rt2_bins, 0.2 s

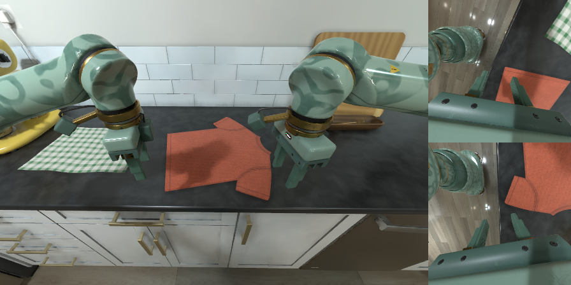R 398 -157 319, 0 -1 -100, 98 19 0, 49. L 417 167 321, -1 0 -100, 98 19 -1, 50. Base. Head 0 40. Camera 164 0 603, 77 0 -64, 0 -100 0

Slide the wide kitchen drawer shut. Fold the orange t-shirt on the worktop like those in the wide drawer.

0 128 128 128 128 128 128 141 128 128 128 128 128 128 139 138 125 128 128 128
